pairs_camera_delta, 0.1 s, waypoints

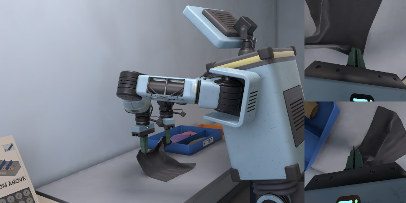R 79 199 1655, 5 99 14, 25 12 -96, 2. L -37 222 1507, 5 99 14, -62 14 -77, 3. Base. Camera 534, -5 -99 -14

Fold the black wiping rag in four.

R: position x=+5 y=-1 z=-5 rotation rx=+0.1 ry=-0.4 rz=+0.8 grip=-2 | L: position x=+5 y=-1 z=-5 rotation rx=+0.4 ry=-0.4 rz=-0.6 grip=+3
